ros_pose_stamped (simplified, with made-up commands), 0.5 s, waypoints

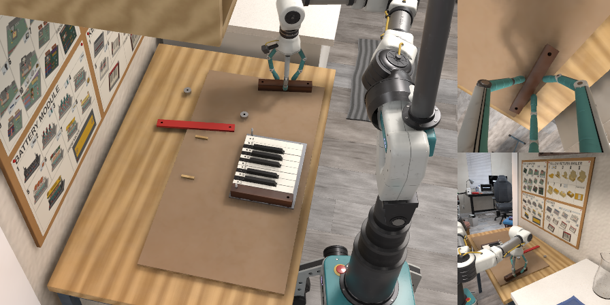R 294 -497 40, 0 0 -100, -4 -100 0, 46, tips 0 -29 200, 25 15 199, -25 15 199. Base. Camera 419 1043 1513, 3 -64 -77, -100 -3 -1
pose: {position: {x: 0.2935, y: -0.4967, z: 0.0405}, orientation: {x: 1.000, y: -0.021, z: -0.002, w: 0.000}}
gripper: {position: 0.0458}
thumb: {thumb_x: 0.0000, thumb_y: -0.0292, thumb_z: 0.1997}
index: {index_x: 0.0253, index_y: 0.0147, index_z: 0.1991}
middle: {middle_x: -0.0253, middle_y: 0.0150, middle_z: 0.1993}
base: {forward: 0.0000, left: 0.0000, turn_left: 0.000}

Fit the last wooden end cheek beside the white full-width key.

pose: {position: {x: 0.2936, y: -0.4967, z: 0.0407}, orientation: {x: 1.000, y: -0.021, z: -0.002, w: 0.000}}
gripper: {position: 0.0249}
thumb: {thumb_x: 0.0000, thumb_y: -0.0175, thumb_z: 0.1971}
index: {index_x: 0.0148, index_y: 0.0084, index_z: 0.1967}
middle: {middle_x: -0.0142, middle_y: 0.0079, middle_z: 0.1970}
